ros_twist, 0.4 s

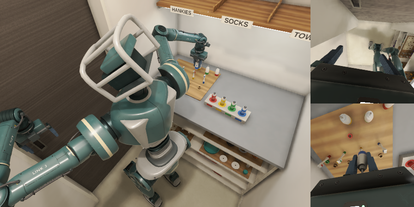R 198 -647 136, 1 0 -100, -99 -11 -1, 26. L 311 402 251, 0 0 -100, 0 -100 0, 110. Base. Camera -375 241 943, 51 -40 -76, -69 -72 -9

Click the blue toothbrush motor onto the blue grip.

right_twist: {linear: {x: -0.237, y: 0.055, z: 0.013}, angular: {x: 0.00, y: 0.00, z: 0.00}}
right_gripper: {position: 0.000}
left_twist: {linear: {x: 0.000, y: 0.000, z: 0.000}, angular: {x: 0.00, y: 0.00, z: 0.00}}
left_gripper: {position: 0.110}
cmd_vel: {linear: {x: 0.000, y: 0.000}, angular: {z: 0.000}}
